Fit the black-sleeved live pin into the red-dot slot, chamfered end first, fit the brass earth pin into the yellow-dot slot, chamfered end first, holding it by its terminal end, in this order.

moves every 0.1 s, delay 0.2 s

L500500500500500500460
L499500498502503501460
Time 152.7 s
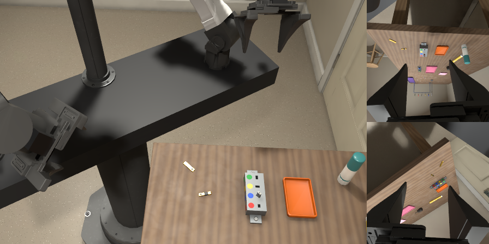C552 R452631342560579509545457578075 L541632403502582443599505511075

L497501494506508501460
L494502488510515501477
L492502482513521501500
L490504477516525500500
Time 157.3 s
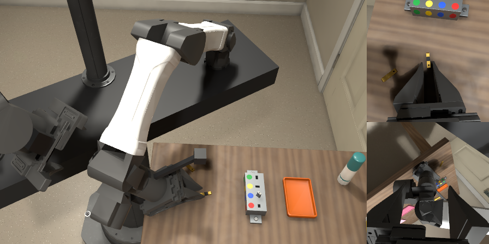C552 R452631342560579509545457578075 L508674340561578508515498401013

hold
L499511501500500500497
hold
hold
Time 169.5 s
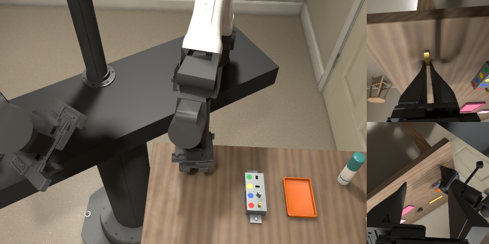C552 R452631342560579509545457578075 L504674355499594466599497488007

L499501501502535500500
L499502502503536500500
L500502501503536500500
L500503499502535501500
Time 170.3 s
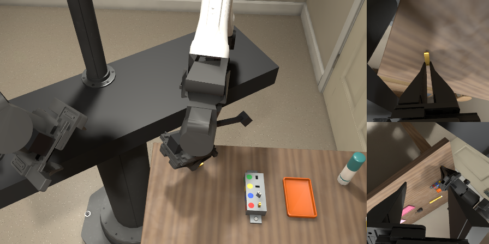C552 R452631342560579509545457578075 L504675356473595484546498411007

L499503501503535501500
L499503501502536501500
L500503500502534501500
L502503500502527500500
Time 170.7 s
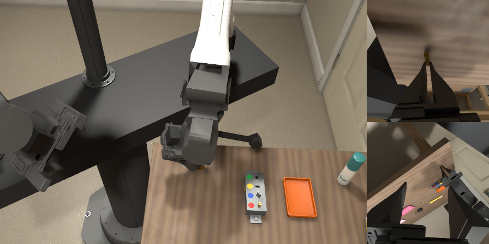C552 R452631342560579509545457578075 L504676356470595501499501400007

L503503500502518499515
L503503500501509499500
hold
hold
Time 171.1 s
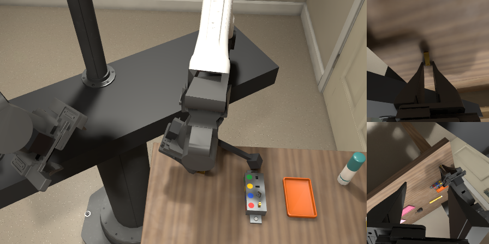C552 R452631342560579509545457578075 L504676356471595509472501404022

L502503502502500498500
L501499501499500495500
L500495500496500490500
L499494500493500484500
L499493500492501479500
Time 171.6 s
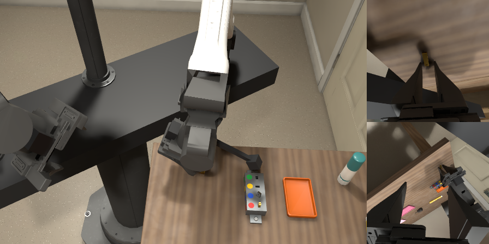C552 R452631342560579509545457578075 L504676356477597508472501404022

L500495500492500477500
L501497500492500476500
L501498500492500476500
L501498500493500476500
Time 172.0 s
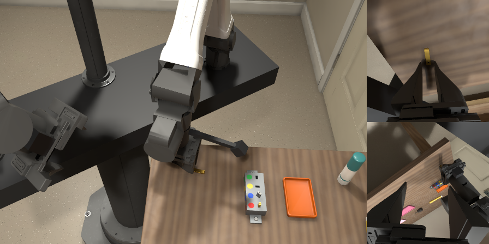C552 R452631342560579509545457578075 L503674356506600498471500404022

L500499499493500476500
L499498497492501477500
L497496496492501477500
L497495497492501478500
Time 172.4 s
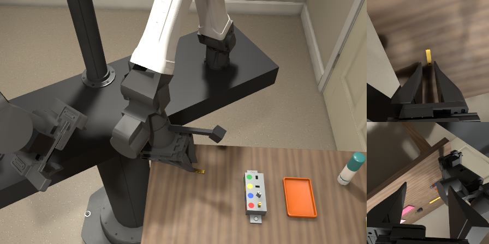C552 R452631342560579509545457578075 L504673356537592488470500404022

L498497498494500482500
L499499500496500487500
hold
L499500501500500496500
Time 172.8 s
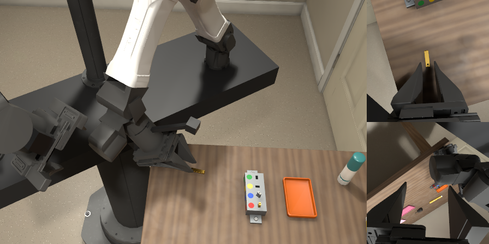C552 R452631342560579509545457578075 L503672355557580481470499405022

hold
hold
L500500500
hold
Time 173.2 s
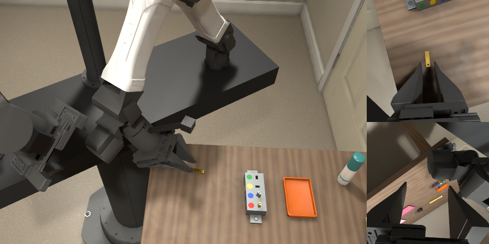C552 R452631342560579509545457578075 L503671355559578481470499405022

hold
L503502500500498499500
L506504499500496499500
L506506499
L505506500
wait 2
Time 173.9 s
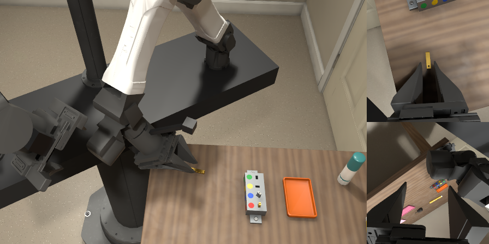C552 R452631342560579509545457578075 L505673355560578482473499404022

L502504501
L502506501
L503507501
L502508501500500500495
L502508502
L502508502501500500495
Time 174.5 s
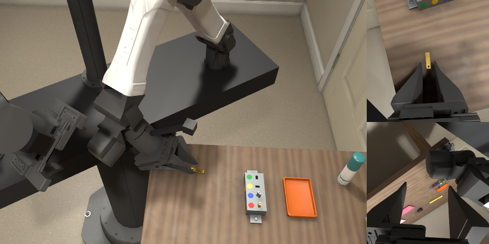C552 R452631342560579509545457578075 L504673355559578482473498404020

L502507502501499500495
L501507502501499500495
L501507501501500500497
L501507501501500500497
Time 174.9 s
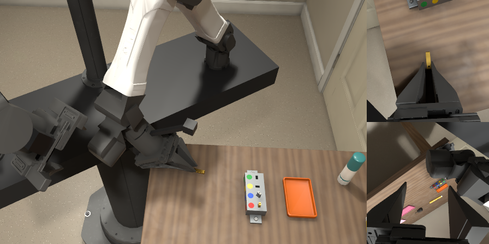C552 R452631342560579509545457578075 L504674355559578482473499404010

hold
hold
L501507501501499500497
hold
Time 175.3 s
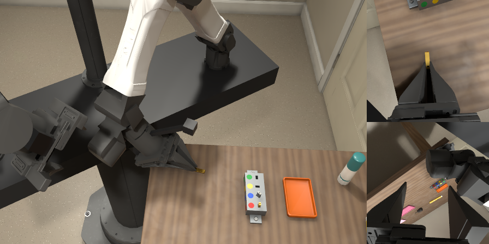C552 R452631342560579509545457578075 L505674355560578482472499404007

hold
L501499500496496506500
L501491499491492512500
L503485499485486519500
L505482497482483523500
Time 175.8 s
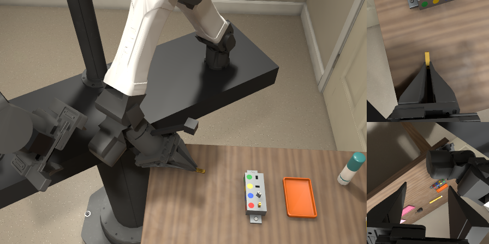C552 R452631342560579509545457578075 L505673355556581481477493403007

L507482495480481525500
L510483495480479525500
L513485495480478525500
L516486495481478524500
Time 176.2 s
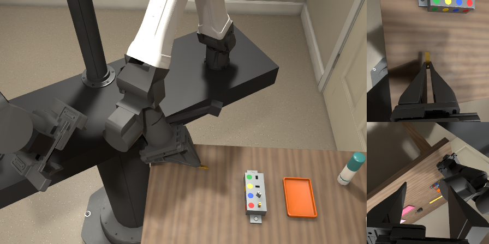C552 R452631342560579509545457578075 L508667354535589471507467406007

L519486493480477525500
L522485491480477525500
L525486490480477525500
L526488491481476524500
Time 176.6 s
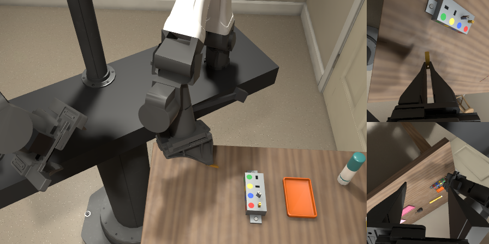C552 R452631342560579509545457578075 L515662351518588457546454425007

L526491491481476524500
L527493489480476524500
L529495489480477525500
L529498489481478526500
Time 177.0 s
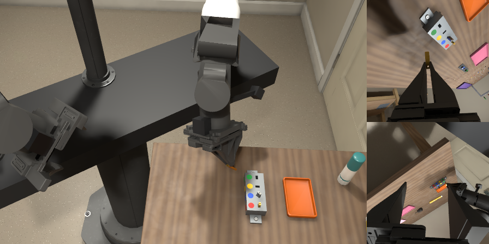C552 R452631342560579509545457578075 L526659348508579440580459457007

L525505491483480527500
L520510492485481527500
L513511496489487522500
L507510498493492515500
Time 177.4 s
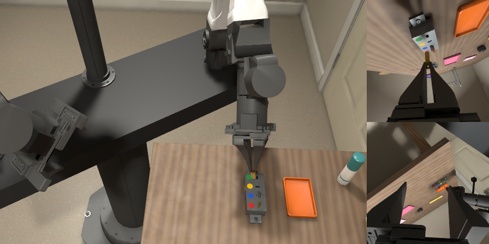C552 R452631342560579509545457578075 L536660344502565424598485490007

L502509501497496509500
hold
L500505501500500503500
hold
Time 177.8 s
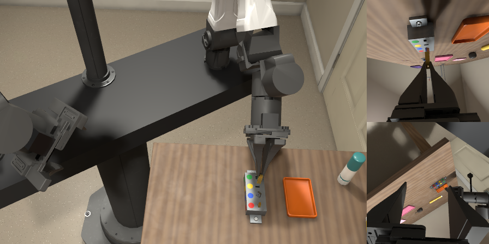C552 R452631342560579509545457578075 L538662343499560420600498497007

hold
hold
L500506501
L500509501501499502500
L500510501
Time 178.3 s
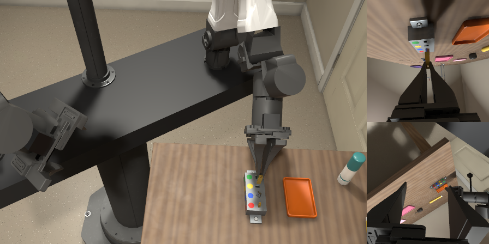C552 R452631342560579509545457578075 L538662343499560420600498497007

L501508500
L501505500500500501500
hold
hold
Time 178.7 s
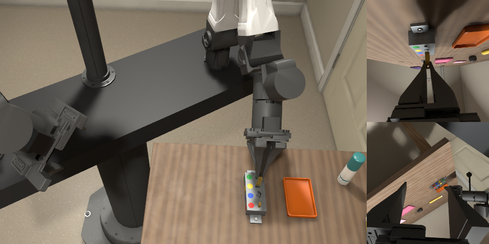C552 R452631342560579509545457578075 L538664343499561421600499498007

L497505500500501501500
L496506500
L497507500
L498506500
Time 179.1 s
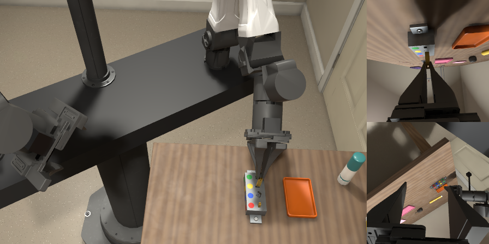C552 R452631342560579509545457578075 L538665343498561421600500497007

L497507501
L497508501501501500500
hold
hold
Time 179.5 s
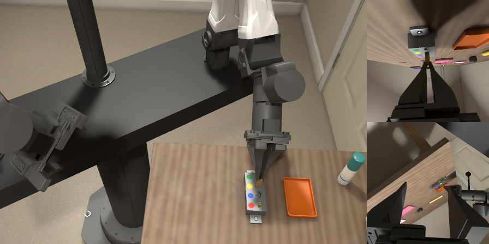C552 R452631342560579509545457578075 L538665343498560420600499497007

L498510502
L499513503502500499500
L499516505503500498500
L498520507505500499500
L497526511507500500500
L497533515510500500500
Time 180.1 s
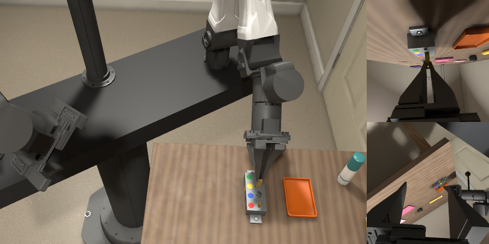C552 R452631342560579509545457578075 L538666342498559419600498497007

L495541524514500501500
L494547532518499502500
L494548536520499502500
hold
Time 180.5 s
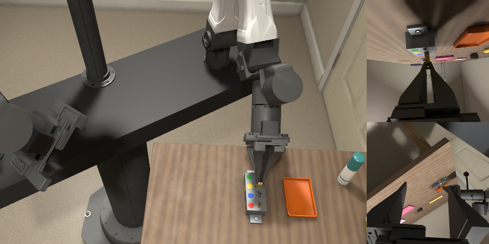C552 R452631342560579509545457578075 L537666341498557418600498496007

hold
L496523521511499501500
L497501508503500500500
L499492503501500499500
L499486501500500498500
L498483498501504492500
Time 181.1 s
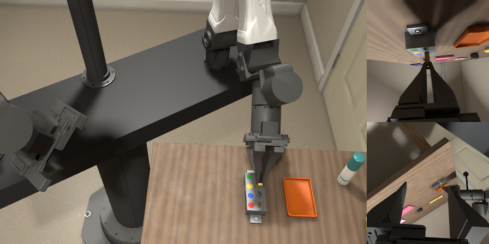C552 R452631342560579509545457578075 L537665341498557418600498496007

L496482497503509485500
L489482500507516478500
L481485505511521474500
L474489510514525472500
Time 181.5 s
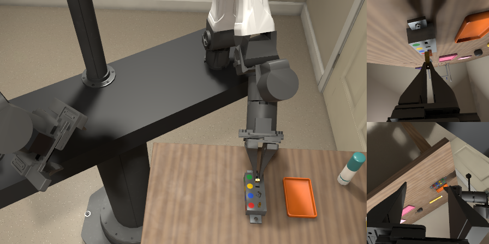C552 R452631342560579509545457578075 L535662342498563422597483484007

L471494513515527474500
L470500514516528476500
L471504514517529477500
L473507512518529477500
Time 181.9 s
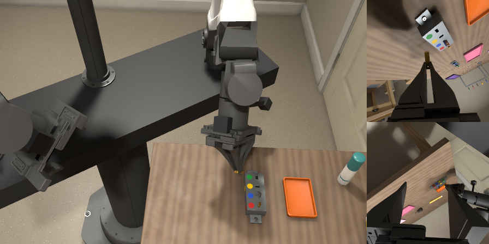C552 R452631342560579509545457578075 L524661347497579439574460446007

L475509512518528478500
L477510511519528478500
L478511511519528478500
L480511508519528478500
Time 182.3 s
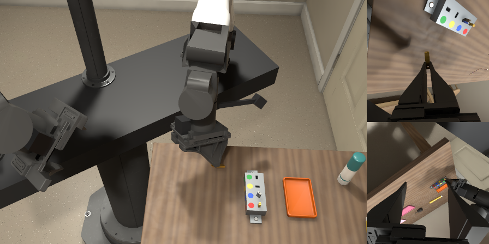C552 R452631342560579509545457578075 L513665352502591459535461415007

L483511507519527479500
L487512504520525479500
L491513503520523480500
L494512501516519484500
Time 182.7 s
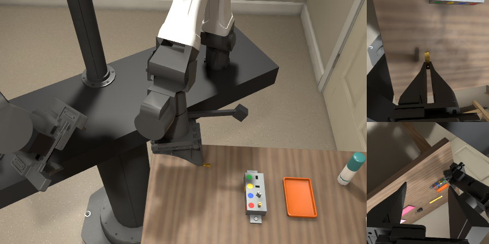C552 R452631342560579509545457578075 L507669355518596480493481402007

L497509501511512489500
L499509500506507494500
L500511499502503497500
L500510499
